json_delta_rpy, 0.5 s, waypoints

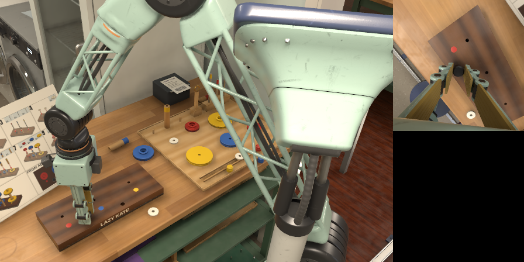R 565 306 74, 0 0 -100, 76 -65 0, 28. Base. Camera -236 603 1012, 59 -52 -62, -64 -77 4

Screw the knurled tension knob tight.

{"arm": {"position": {"x": -0.7, "y": -0.6, "z": 1.0}, "rotation": {"roll": -0.2, "pitch": 0.1, "yaw": -48.6}, "grip": 0.13}, "base": {"forward": 0.0, "left": -0.1, "turn_left": 0.0}}
